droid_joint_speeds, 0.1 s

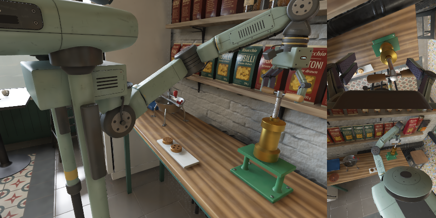R joints -1 116 71 73 69 114 131, 627 -344 302, 0 1 -100, -54 -84 0, 119. Torso joints 607. Base. Camera -16 -515 451, 63 70 -34, 75 -66 2

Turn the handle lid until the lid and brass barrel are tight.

[0.00, 0.00, 0.00, 0.00, 0.00, 0.00, 0.00, 0.00, 0.000, 0.000, 0.000, 0.00]
